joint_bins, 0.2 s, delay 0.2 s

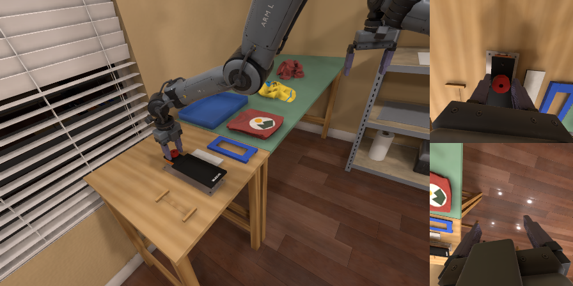R joints 20 -8 -36 89 16 -110 21, 463 17 298, 0 0 -100, 0 -100 0, 94. L joints 19 15 72 54 40 -70 130, 233 678 82, 0 0 -100, 87 -50 0, 46. Torso joints 757. Base. Camera -341 304 575, 77 27 -58, 24 -96 -12

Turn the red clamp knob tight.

128 128 128 128 128 128 128 255 128 128 128 128 128 128 128 73 128 128 128 128
